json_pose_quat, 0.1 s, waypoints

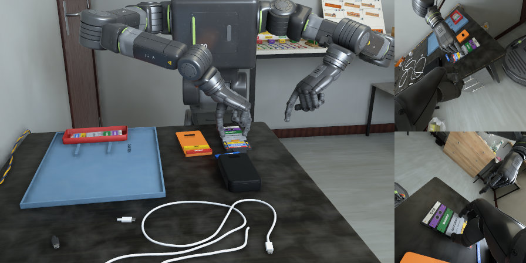R 464 63 774, 0 0 -100, -16 99 0, 30, tips 16 16 125, 16 76 126, 6 45 62, -10 43 56, -22 42 51. L 463 265 823, -3 11 -99, -29 95 11, 0, tips 33 -77 94, 28 -109 121, 6 -41 64, -10 -37 59, -22 -37 55. Base. Camera 1502 32 1161, -94 -6 -35, -6 100 -1
{"right": {"position": [0.464, 0.063, 0.774], "rotation": [0.002, -0.080, 0.997, 0.001], "gripper": 0.030, "thumb": [0.016, 0.016, 0.125], "index": [0.016, 0.076, 0.126], "middle": [0.006, 0.045, 0.062], "ring": [-0.010, 0.043, 0.056], "little": [-0.022, 0.042, 0.051]}, "left": {"position": [0.463, 0.265, 0.823], "rotation": [0.004, 0.149, -0.987, -0.057], "gripper": 0.000, "thumb": [0.033, -0.077, 0.094], "index": [0.028, -0.109, 0.121], "middle": [0.006, -0.041, 0.064], "ring": [-0.010, -0.037, 0.059], "little": [-0.022, -0.037, 0.055]}, "base": [0.000, 0.000, 0.000]}

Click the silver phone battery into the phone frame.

{"right": {"position": [0.464, 0.061, 0.763], "rotation": [0.001, -0.085, 0.996, -0.001], "gripper": 0.014, "thumb": [0.017, 0.035, 0.121], "index": [0.017, 0.057, 0.122], "ring": [-0.010, 0.044, 0.055], "little": [-0.021, 0.041, 0.051]}, "left": {"position": [0.464, 0.265, 0.822], "thumb": [0.033, -0.078, 0.094], "middle": [0.006, -0.040, 0.065], "little": [-0.022, -0.038, 0.055]}}
